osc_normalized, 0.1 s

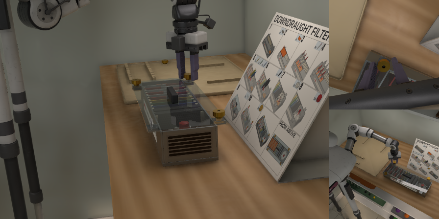R 640 -219 899, 0 0 -100, 63 -78 0, 34. Base. Camera 393 -1544 1232, 12 94 -30, 99 -15 -6

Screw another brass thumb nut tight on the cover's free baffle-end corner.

[-0.001, -0.001, 0.003, 0.002, 0.000, 0.274, 0.38, 0.000, 0.000, 0.000]
